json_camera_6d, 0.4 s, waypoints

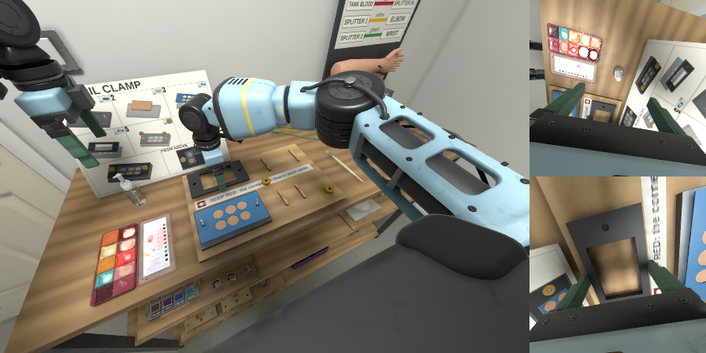R -149 -3 560, 0 69 73, 42 66 -62, 99. L -367 -68 380, 0 70 71, -44 -64 63, 110. Base. Head -24 46. Camera 435, 0 -69 -72
{"right": {"position": [-0.149, -0.003, 0.560], "rotation": [0.906, -0.309, 0.290, 0.423, 0.658, -0.623], "gripper": 0.099}, "left": {"position": [-0.367, -0.068, 0.380], "rotation": [-0.896, 0.314, -0.314, -0.444, -0.640, 0.628], "gripper": 0.110}, "base": [0.000, 0.000, 0.000], "head": [-0.421, 0.805]}

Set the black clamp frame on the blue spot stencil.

{"right": {"position": [-0.145, -0.027, 0.522], "rotation": [0.906, -0.309, 0.290, 0.424, 0.658, -0.622], "gripper": 0.087}, "left": {"position": [-0.367, -0.067, 0.380], "rotation": [-0.897, 0.314, -0.312, -0.443, -0.640, 0.628], "gripper": 0.110}, "base": [0.000, 0.000, 0.000], "head": [-0.419, 0.804]}
